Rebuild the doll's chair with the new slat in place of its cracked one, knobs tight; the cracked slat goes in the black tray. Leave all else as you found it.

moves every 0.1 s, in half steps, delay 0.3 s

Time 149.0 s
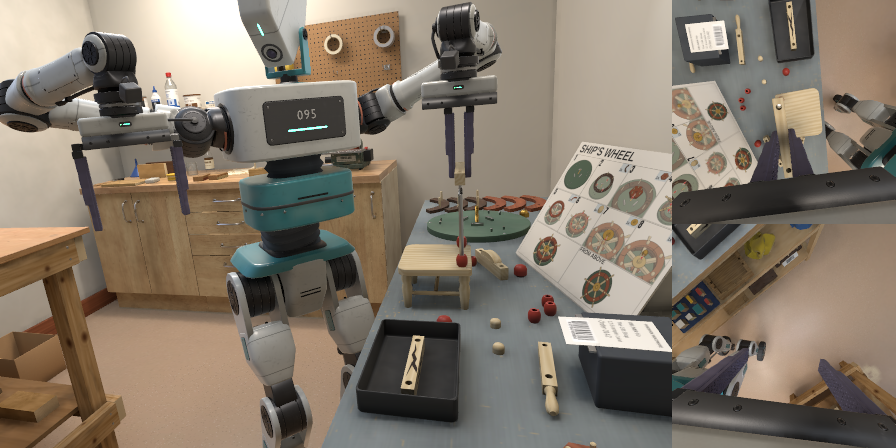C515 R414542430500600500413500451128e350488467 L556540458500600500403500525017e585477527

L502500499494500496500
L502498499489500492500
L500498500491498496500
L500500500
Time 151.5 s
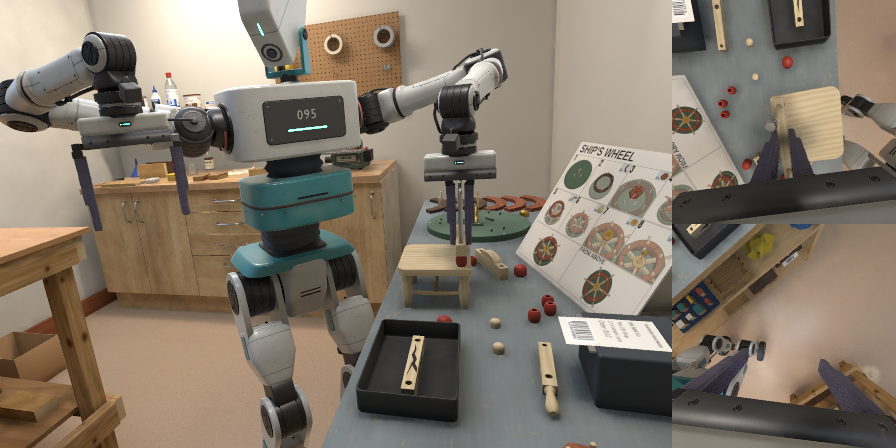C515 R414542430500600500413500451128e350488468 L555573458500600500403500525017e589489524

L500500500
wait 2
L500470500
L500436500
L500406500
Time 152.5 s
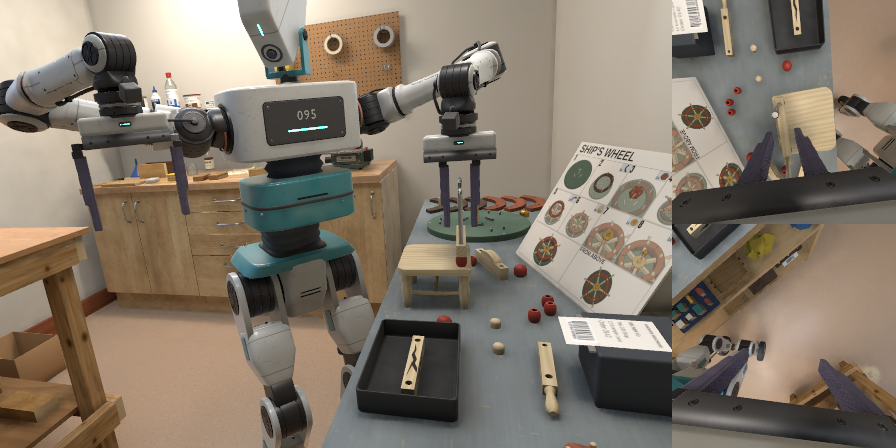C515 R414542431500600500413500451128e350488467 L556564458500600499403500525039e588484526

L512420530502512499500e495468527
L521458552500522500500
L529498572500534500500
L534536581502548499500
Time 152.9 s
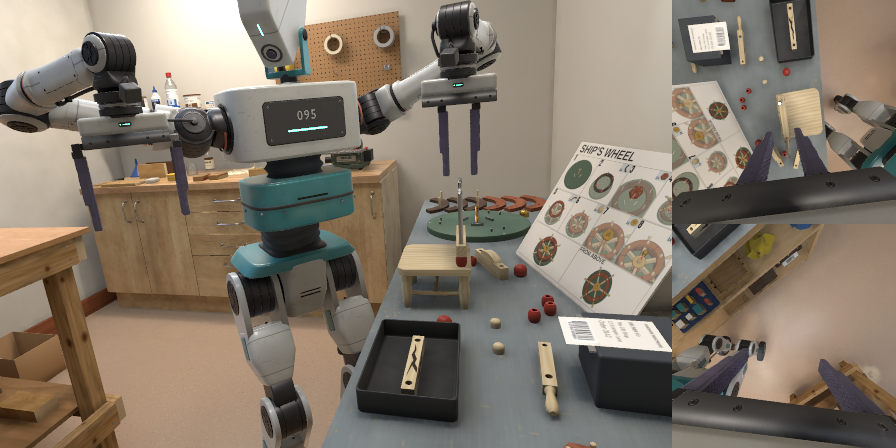C515 R414542430500600500413500451128e350488467 L556536459500600499403500526039e586476528

L534564581503562501500
L531582576503570501500
L528590569500572500500e525554572
L525598559500572500500
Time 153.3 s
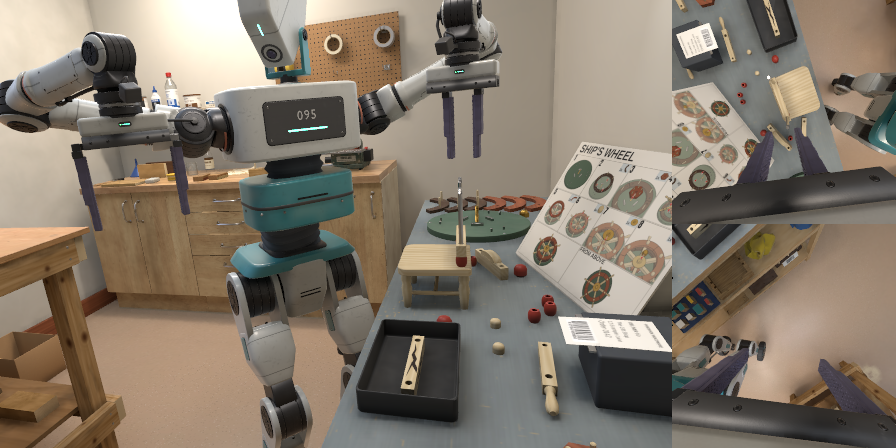C515 R414542431500600500413500451128e350488467 L562534473500600499413501550039e591477542

L520602550502568499500
L517606543502562499500
L513608536500552500500
L510606524500534500500
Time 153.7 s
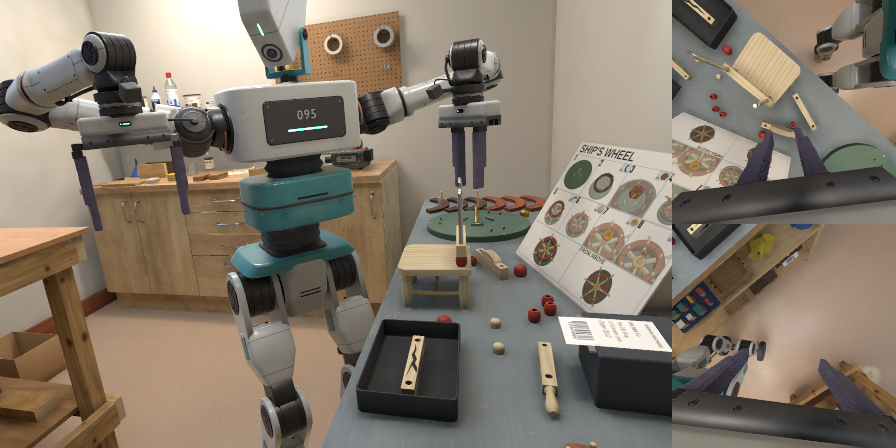C515 R414542431500600500413500451128e350488468 L568551487500600499445501584039e598490558

L507598514500518500500e502524508
L504576507500508500500
L502548504
L498524501
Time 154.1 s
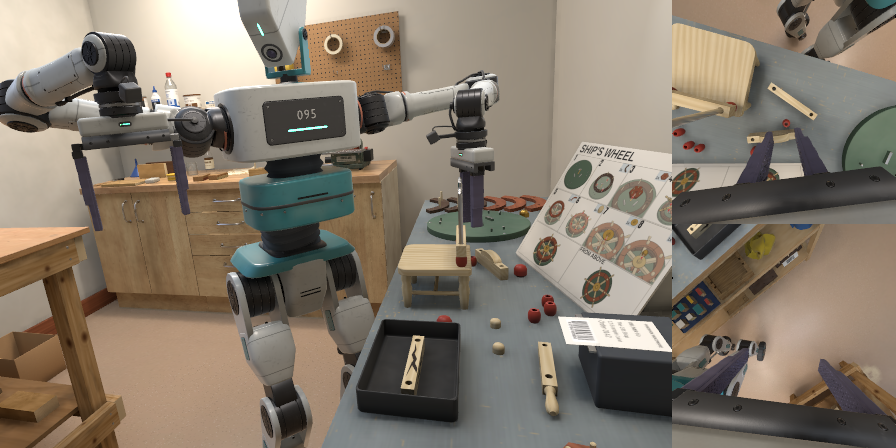C515 R414542431500600500413500451128e350488468 L572577496500600500487500599039e599501566

hold
hold
hold
hold
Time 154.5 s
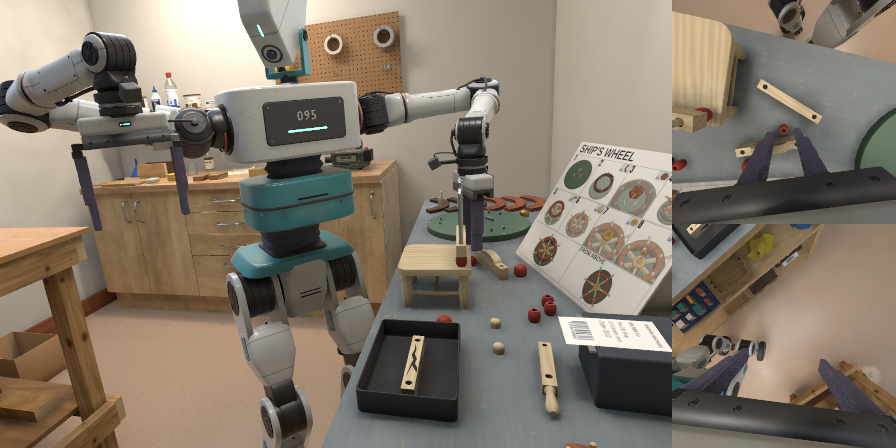C515 R414542431500600500413500451128e350488467 L572589498500600500491500600039e600504565

L502524499
L502548499
L501550502
L500538500
L500520500
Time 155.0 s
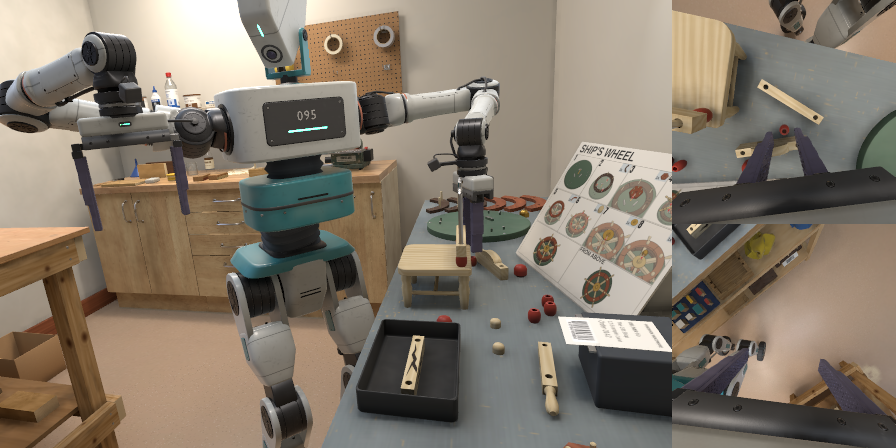C515 R414542431500600500413500451128e350488467 L572591497500600500491500600039e600504565

hold
L500500500
L500500500500500500461
hold
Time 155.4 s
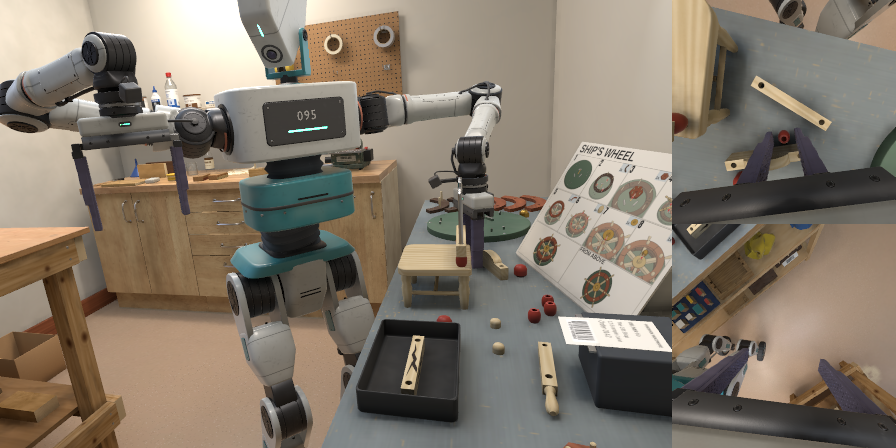C515 R414542431500600500413500451128e350488467 L572600497500600500491500600039e600507563

hold
hold
hold
hold
hold
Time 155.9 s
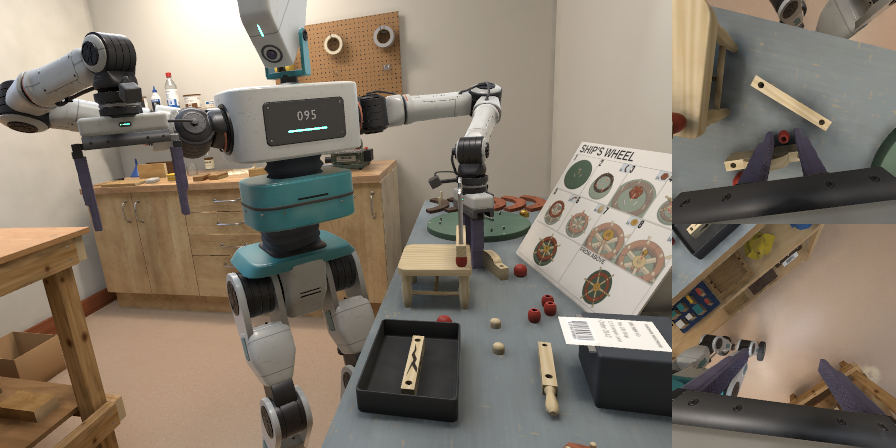C515 R414542430500600500413500451128e350488467 L573600497500600500491500600027e600507563

hold
L500470500
L499436498
L498410496
L497394495502496499500e498464510
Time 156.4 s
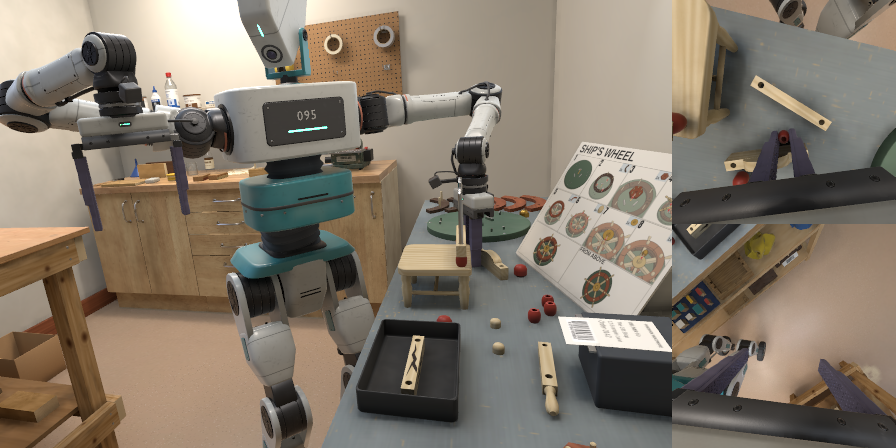C515 R414542430500600500413500451128e350488467 L572599498500600500491500600019e600507563

L494388487501480502500e497462499
L488388481499460503500e496462488
L486390476498442501500e496462478
L485390470498428501500e494454470
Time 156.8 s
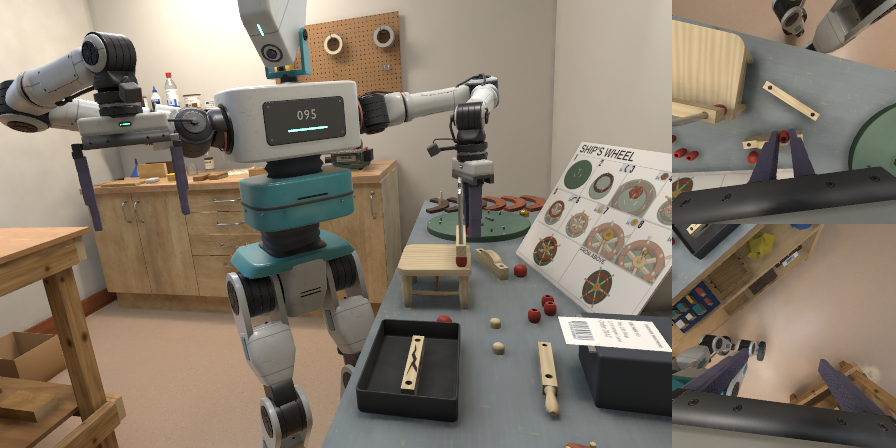C515 R414542431500600500413500451128e350488467 L572578496500600499487501599019e599502566

L481392462498420501500e492450462
L480396454496418502500e487444455
L474402448496420500500
L472410445497428499500
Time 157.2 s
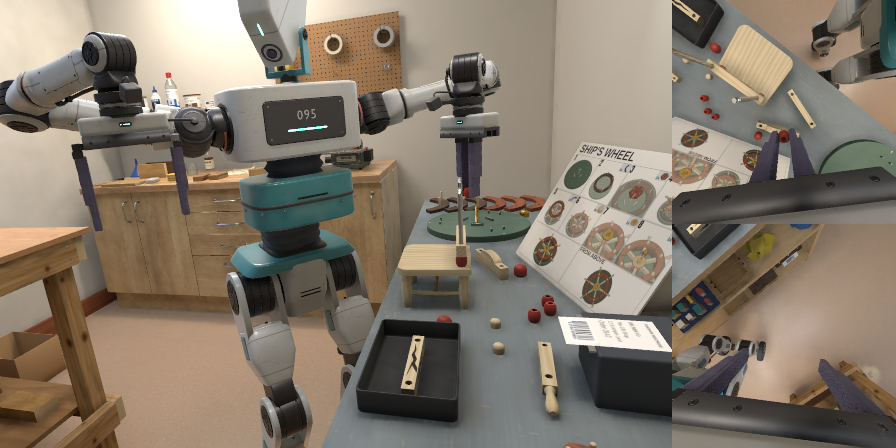C515 R414542431500600500413500451128e350488467 L569553490500600497444502583019e598493562

L472436445497444499500
L474466448497462499500
L483506462497478499500
L490536476497490499500
